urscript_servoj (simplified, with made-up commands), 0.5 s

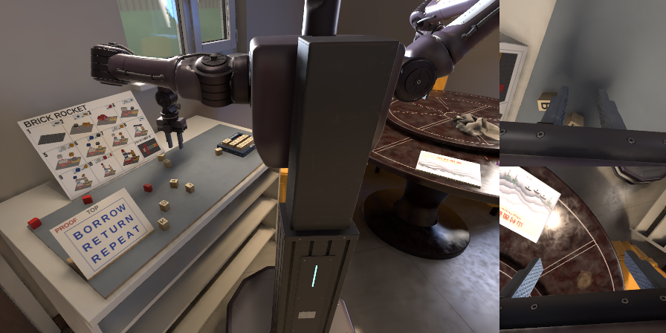R joints -4 130 -4 105 -70 36 112, 398 -466 279, 0 0 -100, 0 100 0, 110. L joints 107 73 -126 91 -71 5 -86, 441 459 70, 0 0 -100, -24 -97 0, 38. Torso joints 688. Base. Camera -552 161 582, 84 -2 -53, -3 -100 -1
right: servoj([-0.0669, 2.2651, -0.0644, 1.8347, -1.2177, 0.6277, 1.9515])
right: rq_move(0)
left: servoj([1.8704, 1.2811, -2.1923, 1.5948, -1.2305, 0.0799, -1.5087])
left: rq_move(167)
set_torso([0.688])
set_base([0.000, 0.000, 0.0000])

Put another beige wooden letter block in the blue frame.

right: servoj([-0.0697, 2.2658, -0.0632, 1.8332, -1.2170, 0.6277, 1.9517])
left: servoj([1.8519, 1.3747, -2.1974, 1.4817, -1.2292, 0.0866, -1.6411])
set_base([0.000, 0.000, 0.0005])
